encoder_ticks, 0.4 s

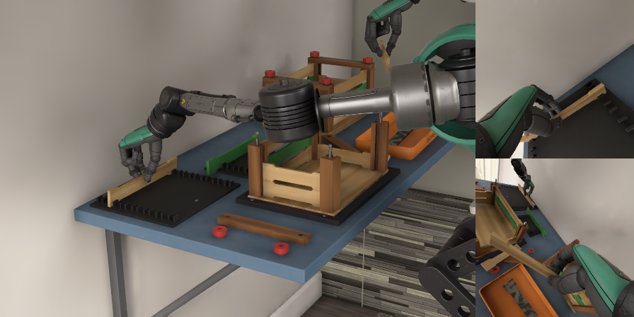R joints 122 96 -90 124 97 -71 5, 435 -329 237, -1 1 -100, 91 42 -1, 2, tips 14 37 124, 23 54 125, 6 55 125, -10 39 58, -22 42 51. L joints 90 24 -88 47 62 -45 34, 768 196 38, 8 1 -100, -100 0 -8, 3, tips 15 -37 124, 24 -54 126, 7 -54 126, -10 -39 61, -21 -40 55. Torso joints 193. Base. Camera -284 1435 667, 51 -79 -35, -84 -54 -3
3431,3139,1021,3455,3155,1235,2106,2,14,37,124,23,54,125,6,55,125,-10,39,58,-22,42,51,3073,2317,1048,2582,2752,1538,2434,3,15,-37,124,24,-54,126,7,-54,126,-10,-39,61,-21,-40,55,193,0,0,2048

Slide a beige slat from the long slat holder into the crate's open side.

3431,3139,1022,3456,3155,1235,2106,0,15,53,119,22,46,121,5,46,121,-10,39,58,-22,42,51,3077,2322,1049,2590,2752,1532,2435,0,16,-51,119,22,-47,123,6,-47,122,-9,-38,59,-20,-40,55,193,0,0,2048
